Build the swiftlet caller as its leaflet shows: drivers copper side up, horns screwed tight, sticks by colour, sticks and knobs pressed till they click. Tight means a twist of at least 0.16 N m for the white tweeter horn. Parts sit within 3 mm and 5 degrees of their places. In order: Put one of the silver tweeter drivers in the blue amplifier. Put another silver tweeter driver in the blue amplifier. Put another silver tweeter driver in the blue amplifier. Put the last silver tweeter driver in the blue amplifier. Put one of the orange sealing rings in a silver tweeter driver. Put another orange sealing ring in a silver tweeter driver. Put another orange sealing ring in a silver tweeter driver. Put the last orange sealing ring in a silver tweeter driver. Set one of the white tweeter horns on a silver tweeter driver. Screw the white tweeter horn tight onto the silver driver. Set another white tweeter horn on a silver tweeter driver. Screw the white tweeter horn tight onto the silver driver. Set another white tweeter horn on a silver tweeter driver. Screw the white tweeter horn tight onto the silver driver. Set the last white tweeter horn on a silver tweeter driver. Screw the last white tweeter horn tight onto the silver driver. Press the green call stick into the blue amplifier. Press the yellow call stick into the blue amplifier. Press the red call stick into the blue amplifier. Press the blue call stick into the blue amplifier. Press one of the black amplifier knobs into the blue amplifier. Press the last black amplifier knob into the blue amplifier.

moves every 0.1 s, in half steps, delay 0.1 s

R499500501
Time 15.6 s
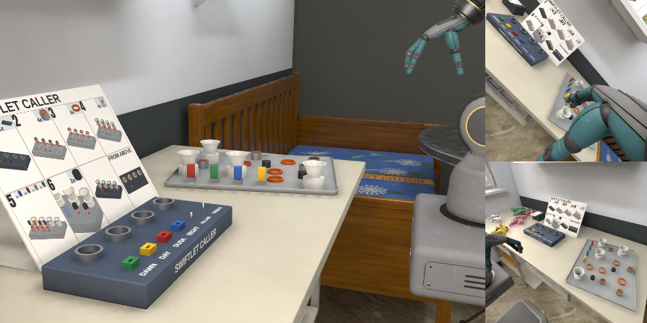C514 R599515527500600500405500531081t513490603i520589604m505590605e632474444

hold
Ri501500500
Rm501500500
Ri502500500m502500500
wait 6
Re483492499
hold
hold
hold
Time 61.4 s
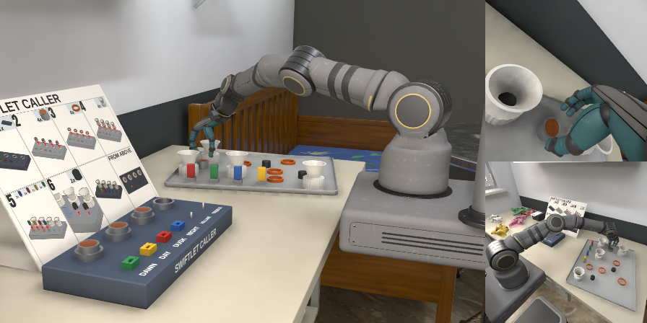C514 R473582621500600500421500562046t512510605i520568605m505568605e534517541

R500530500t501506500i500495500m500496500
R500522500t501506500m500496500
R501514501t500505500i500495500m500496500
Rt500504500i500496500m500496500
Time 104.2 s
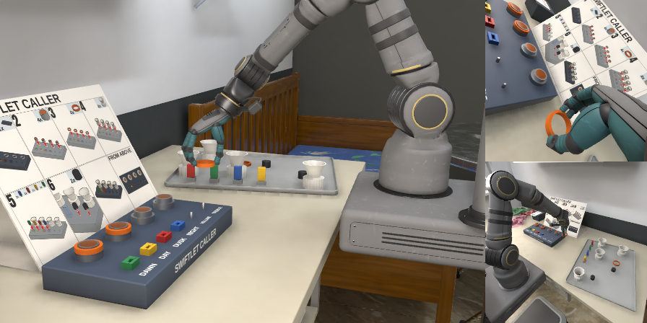C514 R479565530500600500402500479037t512514604i520563605m505564605e557471506

R424488363t501508499e478514447
R424492363
R426498364
R428514373
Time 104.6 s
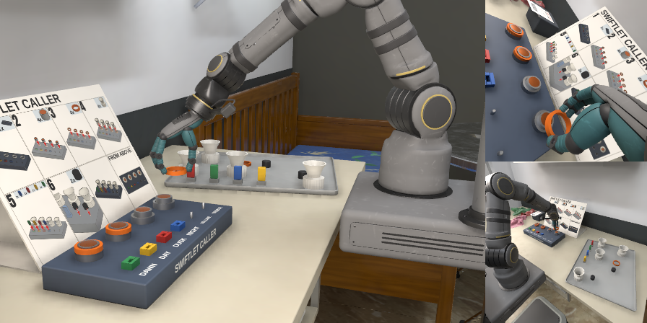C514 R466564507500600500402500479038t512514604i520564605m506564605e554473498

R435530383t500510499i499496500m499495499
R452546413i499495499
R471552445t501512498i499494499m500493498
R487540477
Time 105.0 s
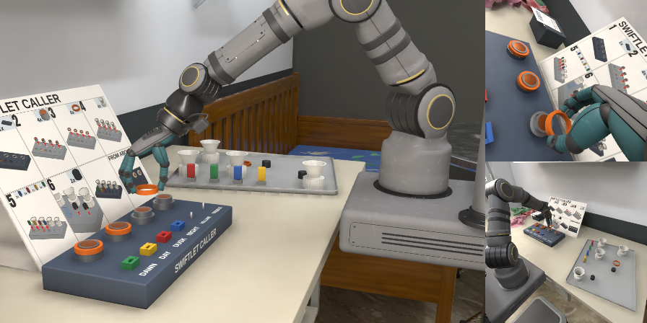C514 R455569489500600501402500479037t512514604i520563605m505564605e547479489

R495522494497500500500t501510499m500494499
R499506499t500508499i500496499m500495499
hold
hold
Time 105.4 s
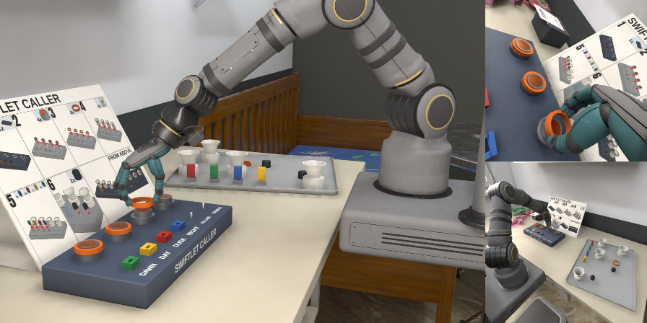C514 R454573487500600500402500479038t512513605i520563605m505564605e544482488

R500498503
hold
hold
R501498504
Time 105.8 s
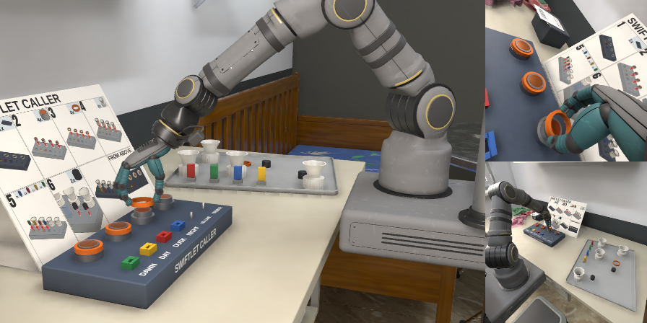C514 R454573487500600499402500479038t512513605i520563605m506564605e544482488

hold
hold
R500498503
hold
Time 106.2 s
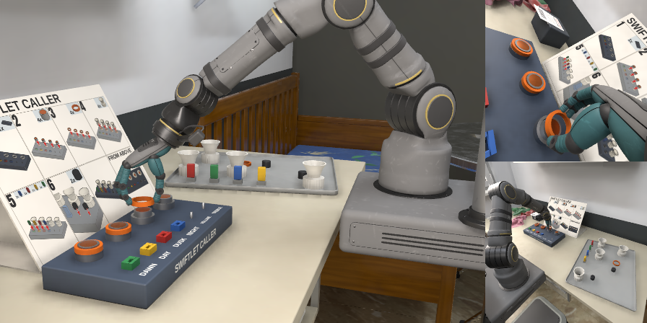C514 R454573487500600499402500479038t512513605i520563605m506564605e544482488

hold
R500504503493500498500
R500508506486500497500t501509499
R498512510478500494500
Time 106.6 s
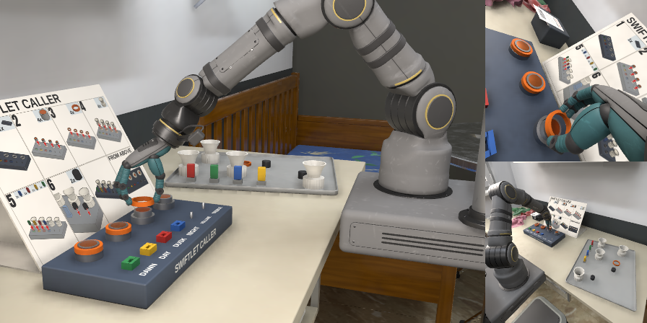C514 R454573487501600498402500479038t512513605i520563605m506564605e544482489

R497510511473500495500
R497510508477500496500
R498508504487500498500
R501506499497500500500
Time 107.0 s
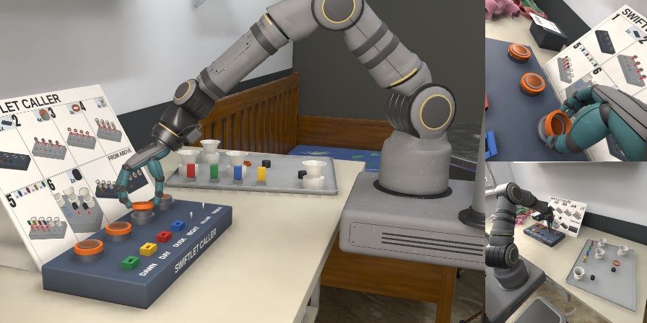C514 R454575488503599485402500479038t513513605i520563605m506564605e541483494

R503502494507500502500
R503504492518500505500
R503508494527500505500
R502514496528500507500
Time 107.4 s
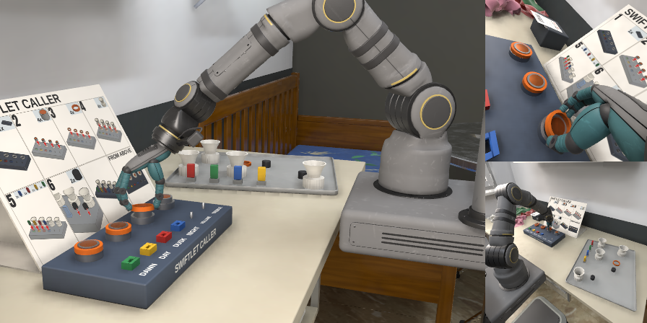C514 R454576487502599490402500479038t513513605i520563605m506564605e541483494

R501514499524500505500
R500512500515500505500
hold
hold
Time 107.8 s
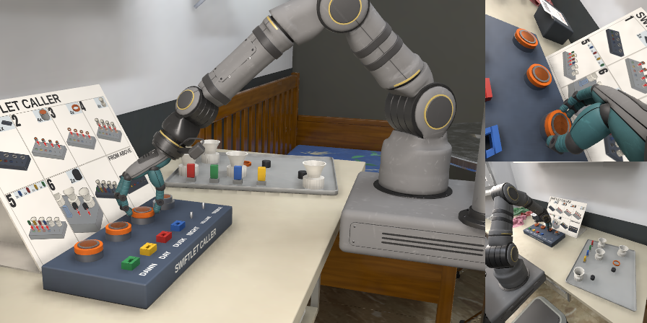C514 R454578487499600502402500479038t513513605i520563605m506564605e542484489

hold
hold
Rt501505500i500498500m500498500
Rt500499500i500500501m500499500
